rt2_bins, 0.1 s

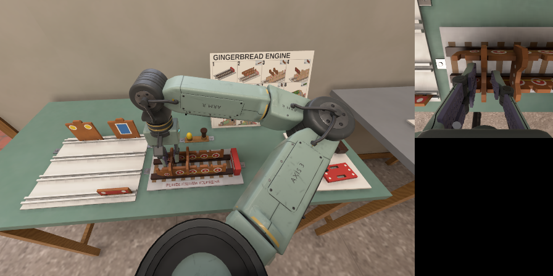R 546 87 71, 0 0 -100, -1 -100 0, 24. Base. Head -5 48. Camera 235 -7 500, 67 -6 -74, -8 -100 0

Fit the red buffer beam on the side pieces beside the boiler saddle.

0 128 128 129 128 128 128 204 128 128 128 128 128
